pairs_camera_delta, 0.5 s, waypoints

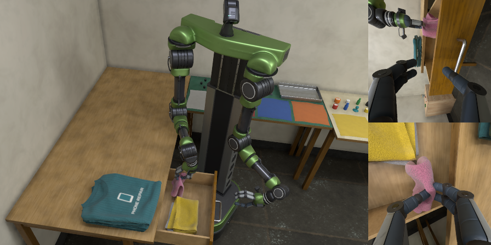R -23 320 1696, -49 63 61, -87 -43 -25, 2, tips 0 -6 141, 12 14 146, -12 12 146. L 288 421 1590, -99 4 15, 13 76 63, 51, tips 0 34 145, 12 -33 147, -12 -33 146. Base. Camera 2113, 5 -76 -65

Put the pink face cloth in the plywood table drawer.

R: position x=-12 y=+11 z=+16 rotation rx=+0.4 ry=-0.8 rz=+1.1 grip=-2 thumb thumb_x=+0 thumb_y=+15 thumb_z=-8 index index_x=+0 index_y=-18 index_z=-8 middle middle_x=+0 middle_y=-15 middle_z=-7 | L: position x=+0 y=+0 z=+0 thumb thumb_x=+0 thumb_y=+0 thumb_z=+0 index index_x=+0 index_y=-1 index_z=+0 middle middle_x=+0 middle_y=+0 middle_z=+0 | base forward=+0 left=+0 turn_left=+0.0
